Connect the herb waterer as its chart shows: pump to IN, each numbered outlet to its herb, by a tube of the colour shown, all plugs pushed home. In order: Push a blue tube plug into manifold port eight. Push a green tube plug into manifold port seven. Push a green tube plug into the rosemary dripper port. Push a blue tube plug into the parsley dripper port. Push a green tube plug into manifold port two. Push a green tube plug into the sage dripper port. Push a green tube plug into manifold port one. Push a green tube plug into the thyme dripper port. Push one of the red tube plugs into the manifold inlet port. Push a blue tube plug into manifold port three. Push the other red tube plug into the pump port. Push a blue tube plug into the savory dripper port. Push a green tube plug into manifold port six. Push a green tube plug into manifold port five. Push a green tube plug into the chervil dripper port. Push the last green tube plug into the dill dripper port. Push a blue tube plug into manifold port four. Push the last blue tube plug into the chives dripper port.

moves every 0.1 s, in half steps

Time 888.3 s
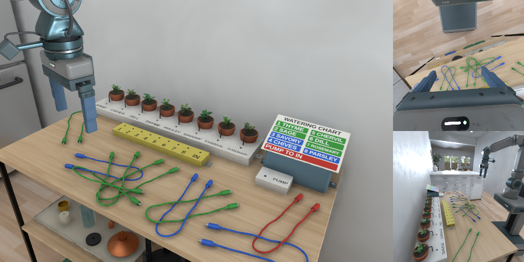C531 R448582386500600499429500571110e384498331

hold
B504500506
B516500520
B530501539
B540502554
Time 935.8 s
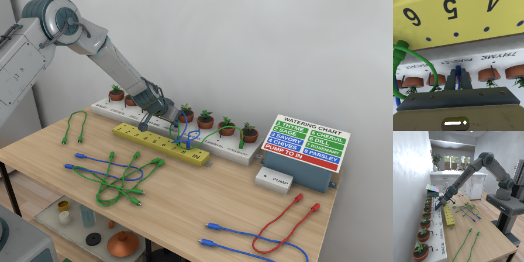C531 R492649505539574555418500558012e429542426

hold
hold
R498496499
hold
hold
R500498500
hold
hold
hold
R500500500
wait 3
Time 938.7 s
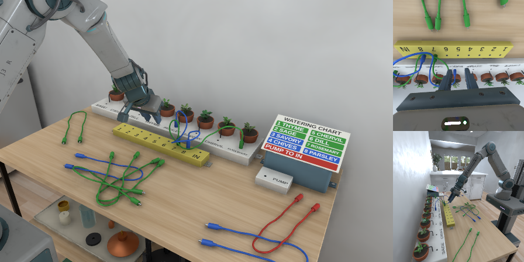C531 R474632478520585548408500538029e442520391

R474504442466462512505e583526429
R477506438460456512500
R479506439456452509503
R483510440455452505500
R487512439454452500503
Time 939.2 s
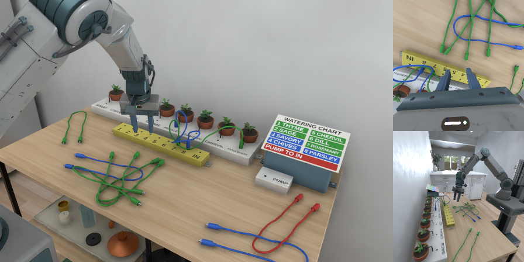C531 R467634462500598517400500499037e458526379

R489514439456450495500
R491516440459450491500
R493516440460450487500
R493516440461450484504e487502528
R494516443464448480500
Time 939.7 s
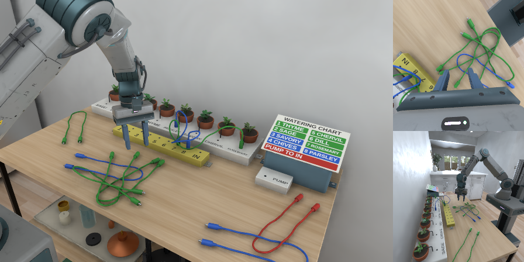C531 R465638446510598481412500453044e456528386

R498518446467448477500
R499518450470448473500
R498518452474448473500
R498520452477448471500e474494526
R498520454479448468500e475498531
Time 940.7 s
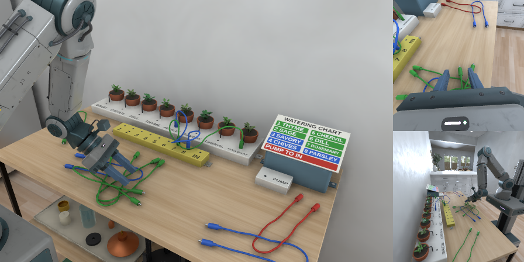C531 R464648422574566488485500401044e445529402

hold
hold
R500500500
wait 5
R500502500
hold
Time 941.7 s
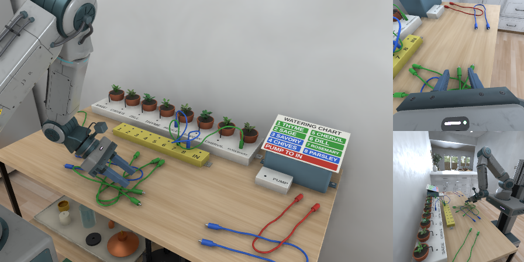C531 R464648422576564490487500401044e445529403

hold
hold
R509512498501500502494
R518526496502498507487
R520538495502498509500
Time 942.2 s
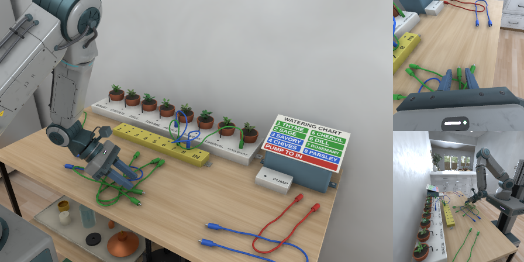C531 R466652421574567491487500401031e447531402

R518542496500500506500
R513538499
R508528500
R502514499502498501500
R500504500
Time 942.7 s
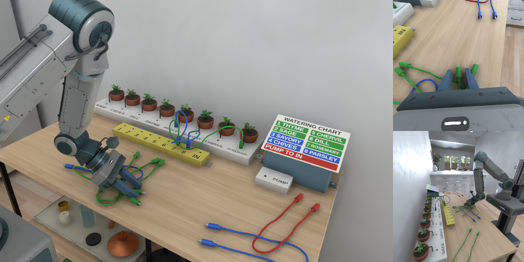C531 R469659421573568491488500401031e452537405

hold
R500504500499500502468
hold
hold
hold
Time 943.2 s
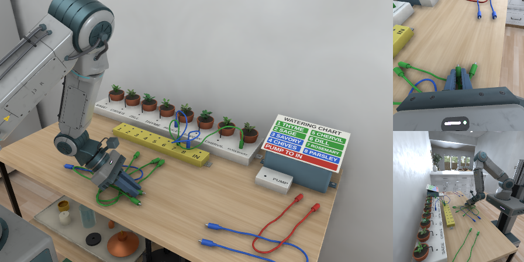C531 R469659421572568491488500401012e452537404

hold
hold
R499484502501502502500
R499462504502508507500
R494440507502520515500e479438447
R489432520505532522500e474436440
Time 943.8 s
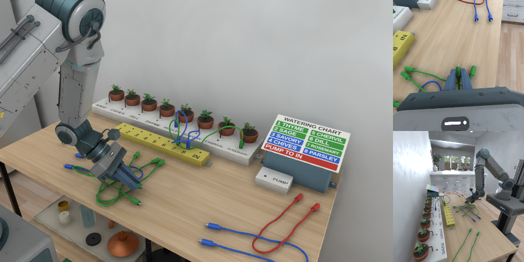C531 R468652422568573487480500402012e449529398

R483446535509544529500e484456450
R476464545514550533500e500480467
R476478552518552534500e516498479
R475486556521554532500e522510485
R475490557523552529500e526514488
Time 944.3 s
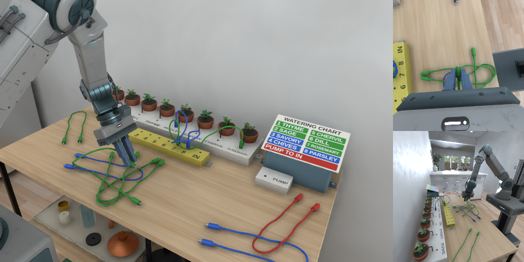C531 R462642434534590474438501421012e449524390

R476488560526552527500e524514486
R478486562529552524500e522510485
R476488566531552523500
R477488571534550519500
R479488573537550516500
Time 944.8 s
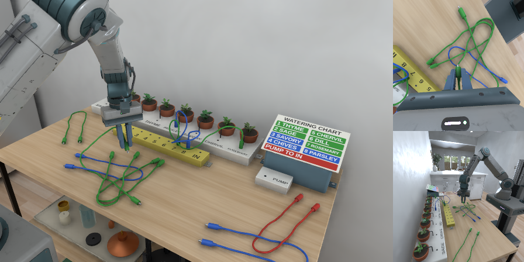C531 R456639452504600492408500460012e454527386

R480486575538548512500
R481484580541548509500
R482484584545548503500
R482486584545544501500
R484490576540538498500
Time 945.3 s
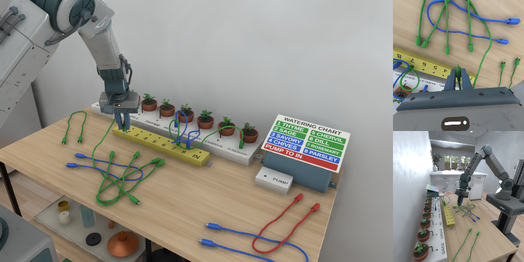C531 R451635474502596529400500505012e448523388

R488492569535532495500e433478544
R490494562531528494500
R495502550524522494500
R497510543518514494500
R500514539516512496500
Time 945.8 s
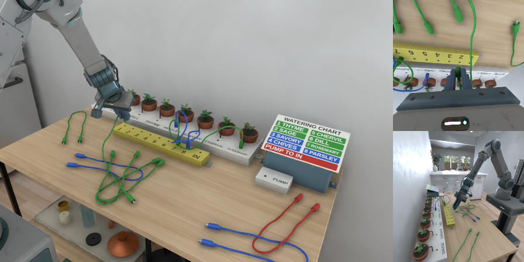C531 R449635489515585550404500528012e427519403

R503514538514510495500
R506522541514508495500
R512536542512504495500
R515538539510502494500
R511532528507500496500
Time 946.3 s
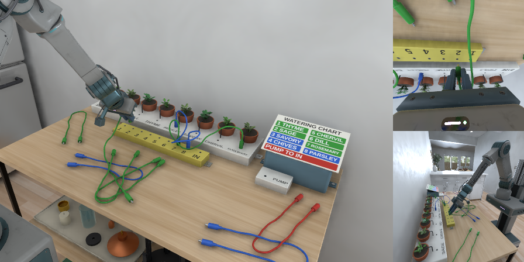C531 R451643500521578558406500534012e407528421

R505518514
hold
R500500500
hold
hold
hold
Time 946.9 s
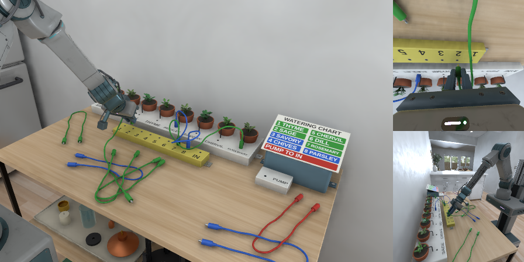C531 R452645502522577560406500534012e406531423

R502506501502500501500
R502514501
R501520498501500502500
R501518498
R501518498
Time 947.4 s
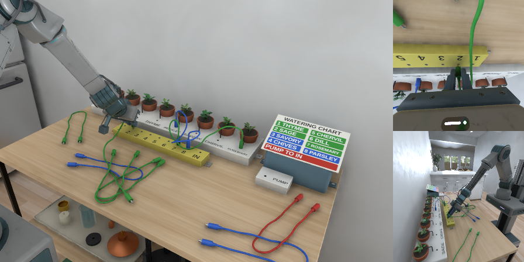C531 R452649502521576561406499534012e405533426

R496522499498500499500
R497526497
R497530495
hold
R497518495
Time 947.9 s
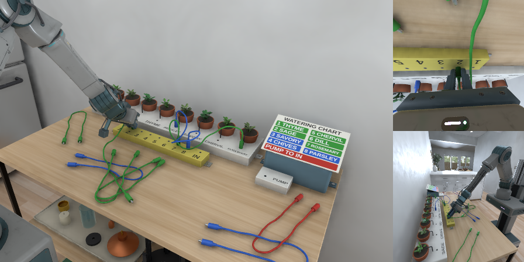C531 R452651502522575562406500534012e403536428

R499508498
R498500499
R498496499
hold
hold
R500498500
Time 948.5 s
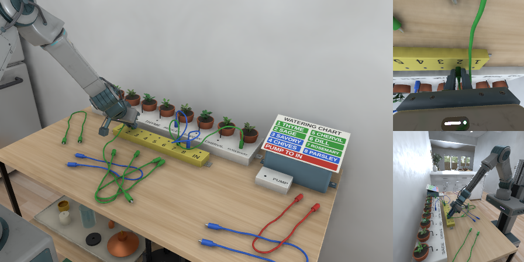C531 R452651502522577560406500534012e405535427

hold
hold
hold
R498500499500500500510
hold
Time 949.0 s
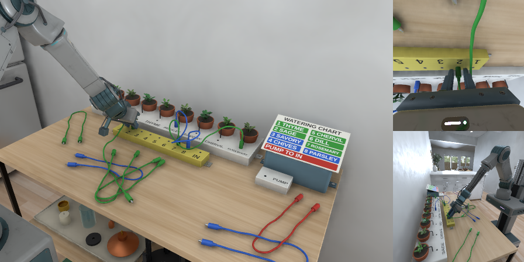C531 R452651502522577560406500534022e405535427

hold
hold
R500492494
R494476482
R488458466
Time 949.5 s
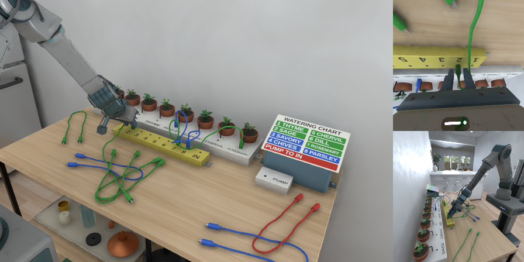C531 R451648499522577560406500534022e404532425

R485444448498498501500
R483446446493496502506
R492468461491496504500
R498488477491494504500e536478466
R499500481488494505500e544488472
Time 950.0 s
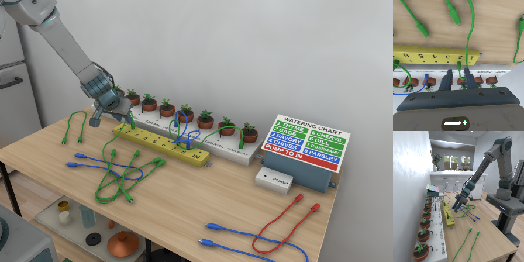C531 R448639489517581556405499531028e409520412

R497500479489494503500e558488468
R503496482489494501500e568490462
R503504480489496501500e590500457
R503500482491496502500e607506445
R503490482491494504500e600510443
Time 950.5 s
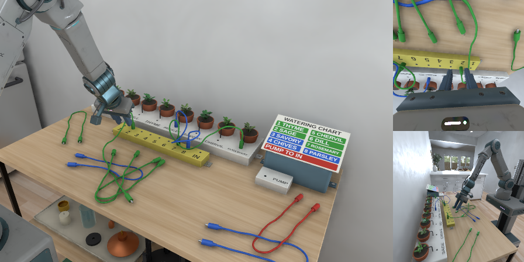C531 R449638484514586548404500527028e430519401

R499488481491492504500e574510453
R497494481491492504506e557512463
R501500463478488505500
R505502439461480506500
R508504423450472508504
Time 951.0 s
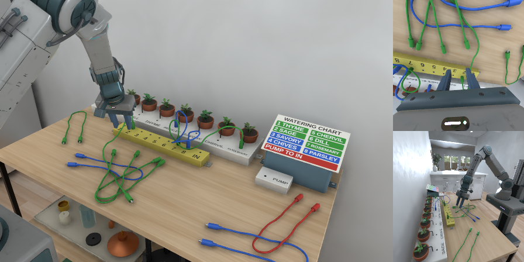C531 R449637473505596529401501514038e449524389

R506508415447468507500
R507510409443466504503
R512512406442464499500e519526515
R514516407442462493503e507522527
R518520408443462489500e497518536
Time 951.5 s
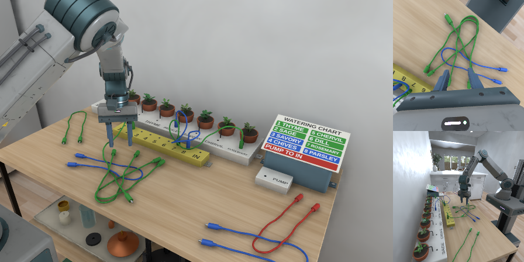C531 R452640448504597478402500480044e458531388

R518522408444462483500e489516543
R520524408447462480500e486516546
R523524411448460476500e483518547
R525526413451460475500
R522526425459464475500
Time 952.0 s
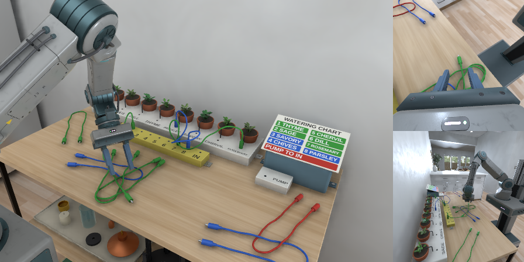C531 R458646424535575444416499446044e455536399

R517520444471472478500
R511514466483482485500
R506506485492492492500
hold
R500500500
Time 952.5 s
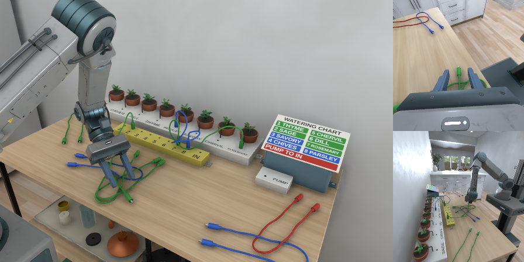C531 R460648418549564441422500437044e452539405

hold
hold
R506512493505500505494
R512526487508500508487
R514536485509500506500
R511540488509500506500
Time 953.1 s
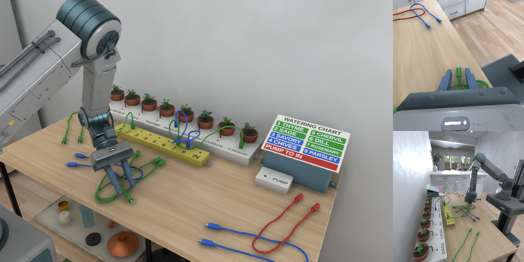C531 R463654415545569444422500437031e455540403

R506536491e522520495
R504528493
R502516499
hold
hold
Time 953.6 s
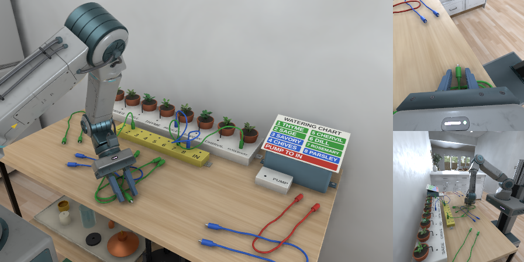C531 R463659414544571445422500437031e458543403

R500502500500500500468
hold
hold
hold
hold
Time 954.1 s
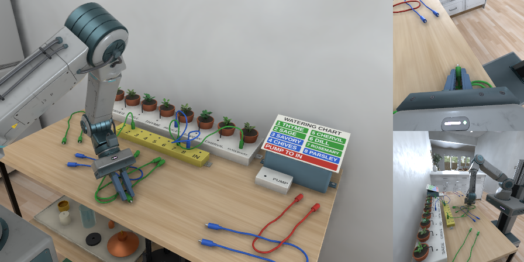C531 R463659414544571445422500437012e458543404

hold
R502480501504500501500
R499456504507502504500
R487434517512508509500
R476430537519516515500e484444450
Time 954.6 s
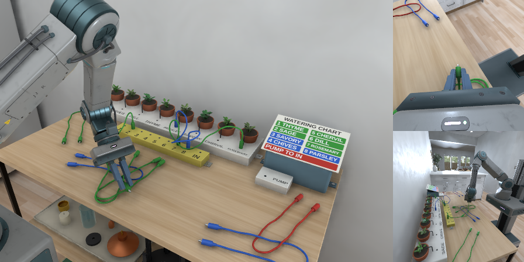C531 R461649417539577448420500440012e456535398

R462446565526522519500e492464461
R451468586532526521500e499484479
R445480601536528522500e503496490
R444484605538528520500e503500495
R444486605541526517500e502502499
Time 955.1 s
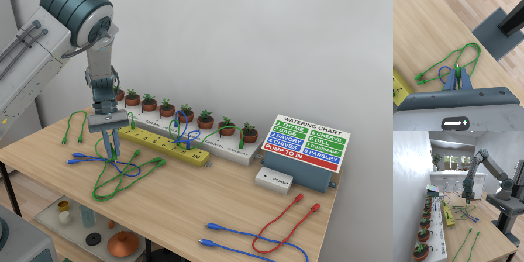C531 R448641442512594470408500462012e455530392

R444486605542526515500e501502502
R445486608542526515500
R447486608542524513500
R447486608541522509500
R447484608542522507500e482500522
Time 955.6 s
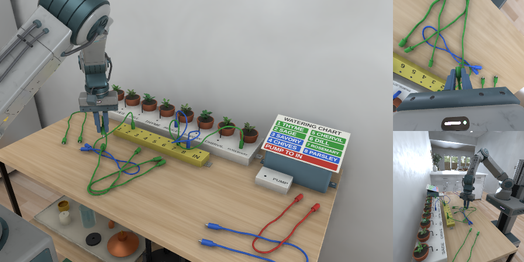C531 R433637471499600506401500484012e453530395

R449486609542520507500
R449486609542518505500
R449484609543518503500
R449484607543518501500
R453484608541516500500e423486550
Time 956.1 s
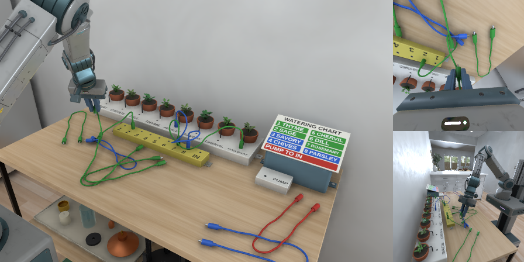C531 R420633500500590543400500501012e441528405

R456484606539514500500e414490554
R467490603532510498500e421506556
R480494600523508498500e444524556
R496504596515504500500
R507510593509502498500
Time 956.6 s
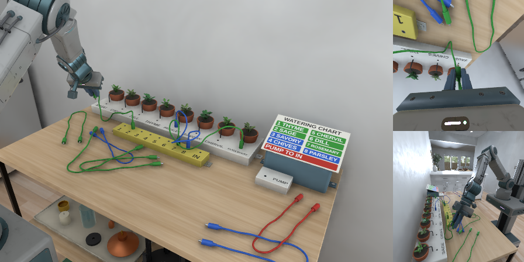C531 R414631527505579561400499509012e427533419

R510514589
R507518584504500499500
R510532573
R510544558
R503548542502500499500
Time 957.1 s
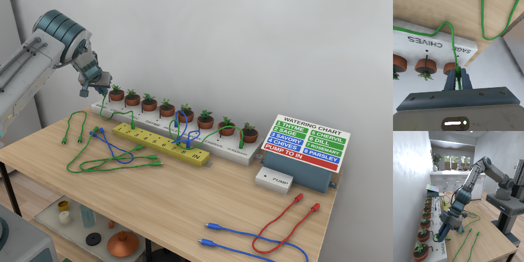C531 R416639547505578563400499509012e428552432

R501542527
R503524513
hold
hold
hold
hold
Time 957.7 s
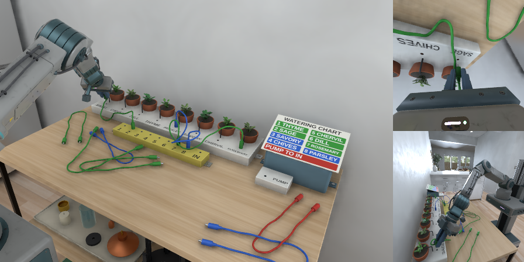C531 R416644550505577564400500509012e427558435

R500510500
R499518502501500502500
R499522502e505516503
R500518500
R501518498
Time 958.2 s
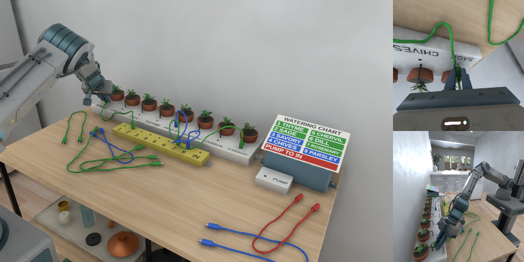C531 R416648550504577564400498509012e427561436

R501520496
R501526496
R502530494
R500528494
R501522496
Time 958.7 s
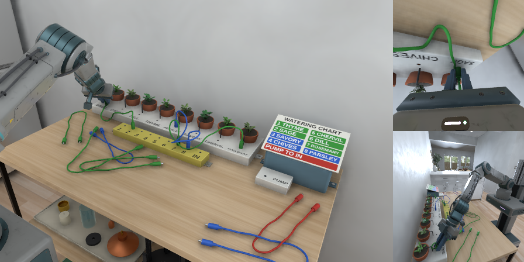C531 R416650550504575566400498509012e426561436

R501508496
R501498498
R501496498
hold
hold
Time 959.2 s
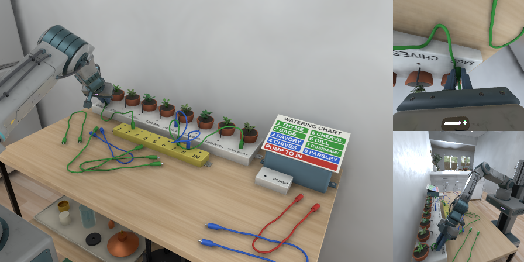C531 R416650550504577564400498509012e427561436

R501498498
hold
hold
hold
R500500500
hold
hold
hold
R500500500500500500510
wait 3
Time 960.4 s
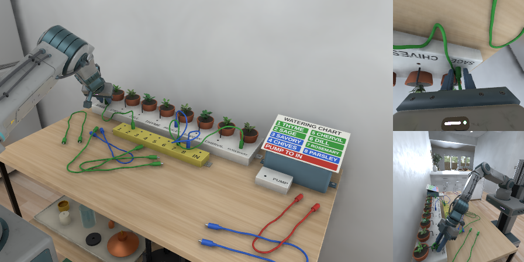C531 R416650550504577564400498509022e427562436

R501496496
R500482484
R499464471
R497444456
R495438439498500499500
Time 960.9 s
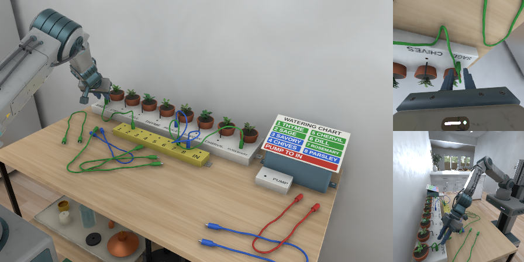C531 R415641542505577564400499509022e427552432

R494446422494498498500
R490460411489498501500
R489476400483498502500e523442444
R488490396475496502508
R483500400458492501500
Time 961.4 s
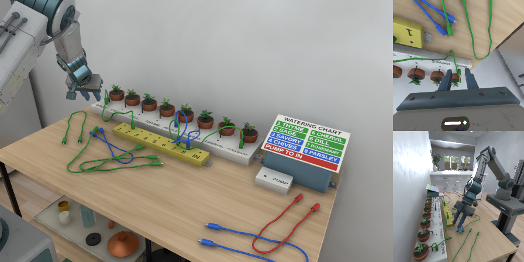C531 R413633517503586552400500507030e430533417

R476506411444490502508
R471512428437488504500
R472514443435486504504
R475520452434486501500
R482526460434486499500e473580572
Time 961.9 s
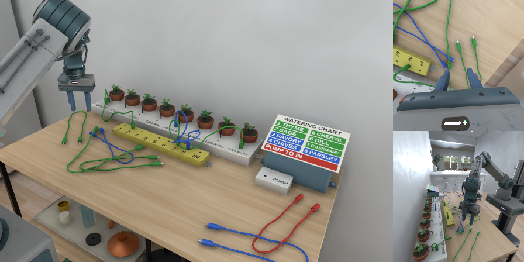C531 R407636500500600497400500496042e435543423

R485534469435486495500e459596578
R490540475436484493503
R493542478438484492500
R494540482442486493500
R497534489454488492500
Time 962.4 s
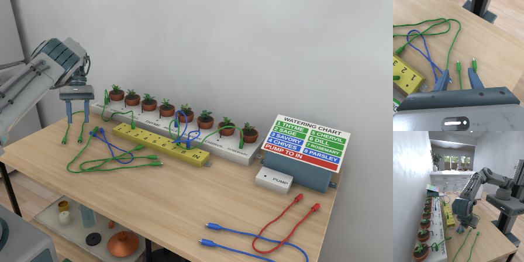C531 R405646494509583445402500482045e419571442

R498524493469492494500
R500512494485496496500
hold
hold
hold
hold
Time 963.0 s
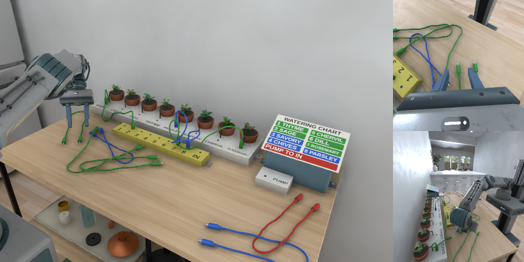C531 R405649493513577437402500480045e411582446

R500502500500500500493
R502512492504500501500
R504526486508498502493
R506534483510498503500
R504540485508500502500
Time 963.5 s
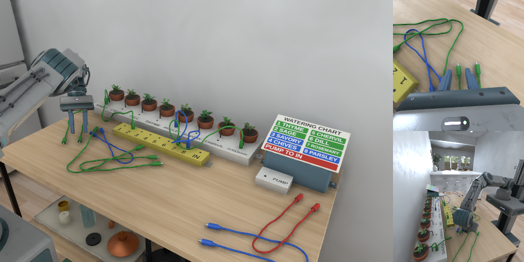C531 R406655490513580442402500479032e416578444

R503536488
R502528494
R501516498
hold
R501500498502500501468
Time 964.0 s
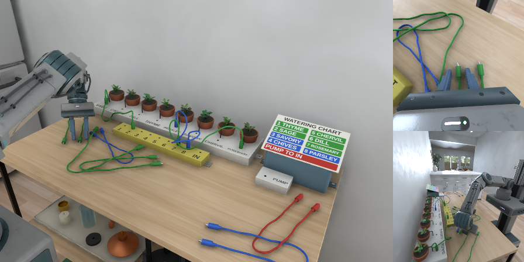C531 R406660489513581442402500479032e418579444

hold
hold
hold
hold
hold
R499480502502502501500
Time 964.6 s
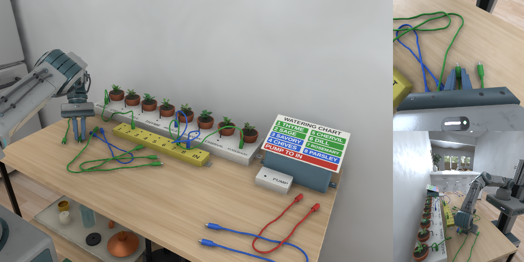C531 R406659489512581443402500479012e418578443

R501458502508504502500e522466487
R509438504522510504500
R519430505536518505500
R529442510548524506500
R534462511554528506500
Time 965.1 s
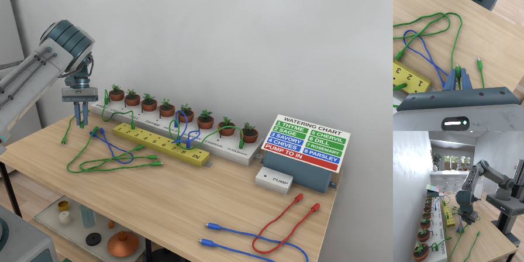C531 R411645491503595469400501494012e431558433

R540476513557528503500
R542480513558528499500e546416419
R544482514559530495500e526422424
R546482514558530490500e499422432
R546480514559528489500e467420446
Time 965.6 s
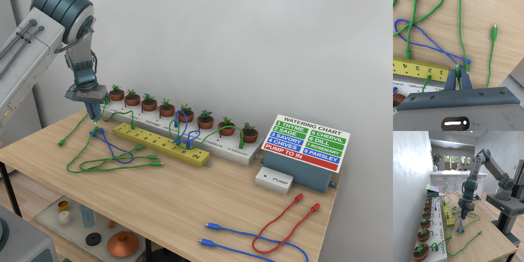C531 R423640494506597522403501522012e440535412

R544478514555526486500e431422463
R535482509542520488500e420440483
R525486509529514491500e422460498
R523490506523514492500e433476505
R522490504521514491500e458486503
